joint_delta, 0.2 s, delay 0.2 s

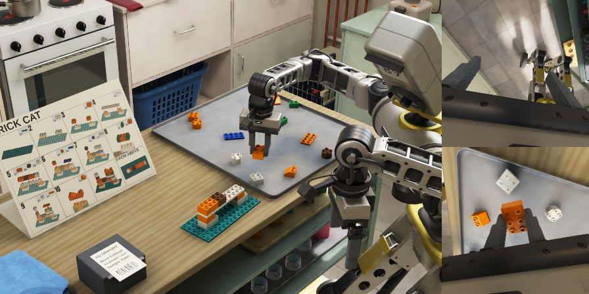R joints 83 66 -75 118 -89 99 -17, 380 -276 84, -1 -1 -100, 93 -36 0, 30. L joints 5 121 19 106 127 -102 23, 319 377 283, 0 0 -100, 0 -100 0, 110. Torso joints 308. Base. Camera 631 1316 1081, -7 -85 -52, -100 9 0

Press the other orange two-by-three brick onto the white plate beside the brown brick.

R524305502371486530678470 L500498499502499501501500 T501 B500500500
